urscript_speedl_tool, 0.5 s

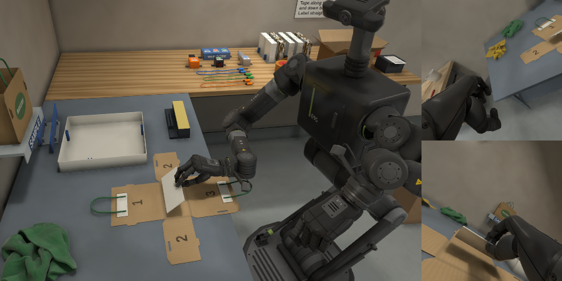R -59 733 794, -78 59 -18, -58 -80 -12, 0, tips 15 40 124, 24 52 125, 6 53 125, -10 42 56, -22 42 51. L 250 596 473, 0 100 0, 93 0 38, 18, tips 17 -24 107, 17 -70 107, 6 -44 75, -10 -40 66, -22 -39 60. Base. Camera 799, 3 58 82, 100 -5 0

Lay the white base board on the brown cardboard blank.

speedl(in_tool([0.000, -0.033, 0.015, -0.09, 0.01, 0.00]), a=5) # right
rq_move(255) # right
set_thumb([0.000, 0.000, 0.000]) # right
set_index([0.000, 0.000, 0.000]) # right
set_middle([0.000, 0.000, 0.000]) # right
set_ring([0.000, 0.000, 0.000]) # right
set_little([0.000, 0.000, 0.000]) # right
speedl(in_tool([0.000, 0.001, 0.000, 0.00, 0.00, 0.00]), a=5) # left
rq_move(207) # left
set_thumb([0.000, 0.000, 0.000]) # left
set_index([0.000, 0.000, 0.000]) # left
set_middle([0.000, 0.000, 0.000]) # left
set_ring([0.000, 0.000, 0.000]) # left
set_little([0.000, 0.000, 0.000]) # left
set_base([0.000, 0.000, 0.000])
